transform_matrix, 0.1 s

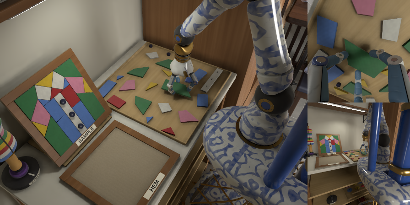R 416 -11 46, 0 0 -100, 92 38 0, 61, tips 0 -37 145, 35 18 146, -35 18 146. Base. Camera -59 680 845, 46 -51 -73, -75 -66 -1
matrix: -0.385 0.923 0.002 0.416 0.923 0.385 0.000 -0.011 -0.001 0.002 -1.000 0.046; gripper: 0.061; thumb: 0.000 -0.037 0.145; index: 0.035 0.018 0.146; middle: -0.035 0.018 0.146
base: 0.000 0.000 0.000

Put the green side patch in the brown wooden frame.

matrix: -0.597 0.802 0.008 0.406 0.802 0.597 0.007 0.030 0.001 0.010 -1.000 0.061; gripper: 0.046; index: 0.027 0.016 0.145; middle: -0.028 0.016 0.145
